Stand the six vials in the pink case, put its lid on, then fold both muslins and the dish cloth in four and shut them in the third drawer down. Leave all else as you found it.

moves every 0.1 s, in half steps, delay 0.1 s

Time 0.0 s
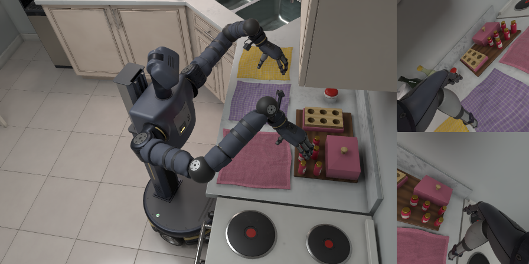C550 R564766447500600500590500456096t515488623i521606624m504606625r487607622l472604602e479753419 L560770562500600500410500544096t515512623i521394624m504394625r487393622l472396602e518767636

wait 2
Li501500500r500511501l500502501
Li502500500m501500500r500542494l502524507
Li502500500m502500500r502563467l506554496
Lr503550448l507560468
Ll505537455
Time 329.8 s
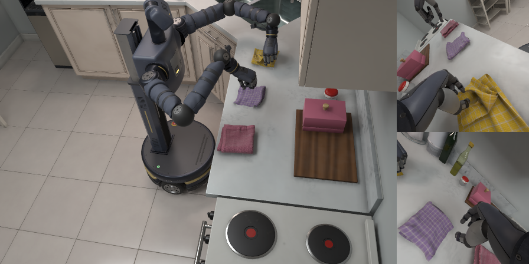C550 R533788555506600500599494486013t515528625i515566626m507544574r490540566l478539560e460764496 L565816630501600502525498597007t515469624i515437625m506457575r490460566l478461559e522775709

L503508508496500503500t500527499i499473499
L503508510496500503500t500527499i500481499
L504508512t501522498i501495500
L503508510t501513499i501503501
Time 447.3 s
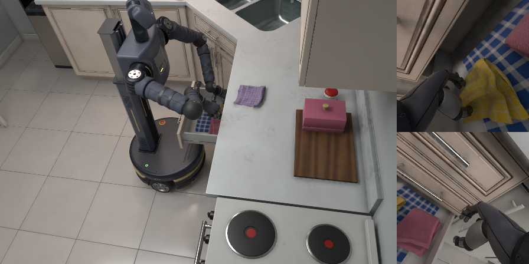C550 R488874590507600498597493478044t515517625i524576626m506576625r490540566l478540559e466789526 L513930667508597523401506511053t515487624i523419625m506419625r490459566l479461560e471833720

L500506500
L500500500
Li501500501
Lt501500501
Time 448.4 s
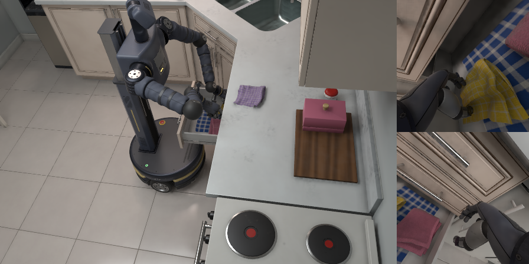C550 R488874590507600498597493478044t515517625i524576626m506576625r490540566l478540559e466789526 L513930667508597523401506511058t515489625i524416626m507416626r490459566l479461560e471833720

Lt501512499i499490499
Lt501507499i500498499
Lt500497501i500502501m500502500
Lt500480501i499510501m500508499r500500498l500499498
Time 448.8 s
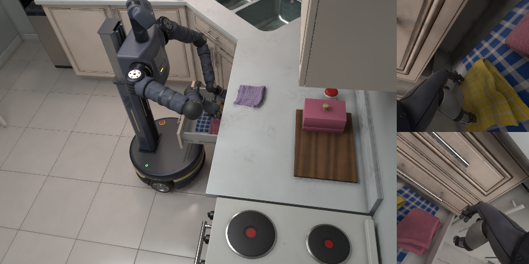C550 R488874590507600498597493478044t515517625i524576626m506576625r490540566l478540559e466789526 L513930667507597523401505511086t515505624i524401625m507407625r490459566l479461560e472833720

L500502502t501466500i499517502m499515499r500500497l501500497
Lt502463497i499518501m499515498l501500497
Lt503476496i500513499m500512498r500500497l501500497
L500504500i500512498m500511499r500500497
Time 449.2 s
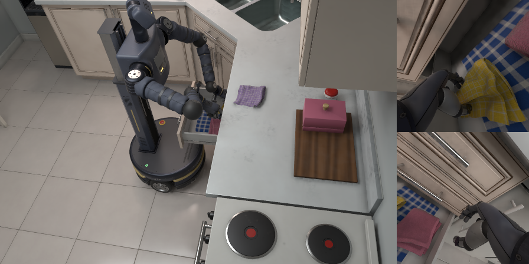C550 R488874590507600498597493478044t515517625i524576626m506576625r490540566l478540559e466789526 L513930667507597524401504511042t515476625i523417627m506421624r490459563l479461557e472833720

Lt500498499i500511498m500510500l500500498
Lt499504501i500506499m500506501r500500497l500500498
Lt499505502l500500498
Li501501501m500501501r500499497l500499498
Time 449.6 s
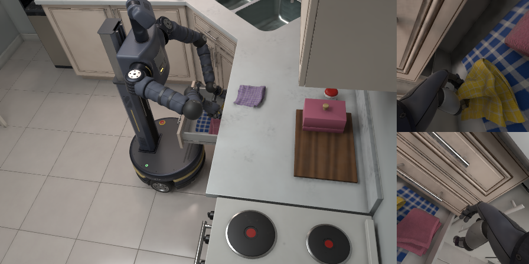C550 R488874590507600498597493478044t515517625i524576626m506576625r490540566l478540559e466789526 L513930667508597524401505511020t516466622i523430625m506433624r490460560l479461554e471834720

Lt500504501r500499499l500499499
Lr500499500l500499501
Li500501500m500501500r500500502l500500502
Lr500500503l500500503
